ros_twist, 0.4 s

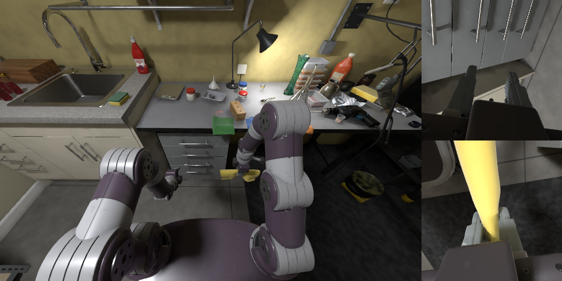R 401 -157 676, 0 0 -100, 100 1 0, 21. L 408 186 654, 74 -1 -67, -67 1 -74, 41. Base. Head 0 48. Camera 21 0 1355, 67 0 -74, 0 -100 0

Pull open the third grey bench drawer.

right_twist: {linear: {x: 0.000, y: 0.000, z: -0.086}, angular: {x: 0.00, y: 0.00, z: 0.00}}
right_gripper: {position: 0.019}
left_twist: {linear: {x: -0.001, y: 0.001, z: -0.086}, angular: {x: 0.00, y: 0.00, z: 0.00}}
left_gripper: {position: 0.041}
cmd_vel: {linear: {x: 0.000, y: 0.000}, angular: {z: 0.000}}
head: {pan: 0.00, tilt: 0.00}
